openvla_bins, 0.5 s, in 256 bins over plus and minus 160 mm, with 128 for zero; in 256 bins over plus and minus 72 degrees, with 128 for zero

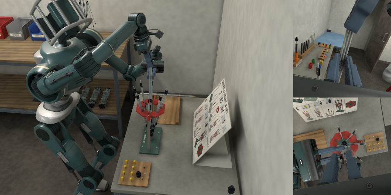R 16 -156 1373, 27 82 51, -13 56 -82, 18. L 19 -100 1419, -13 58 -81, -99 -7 11, 12. Base. Camera 1149, -2 -82 -58

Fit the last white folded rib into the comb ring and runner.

128 128 128 128 128 128 0 128 128 128 128 128 128 1 128 128 128
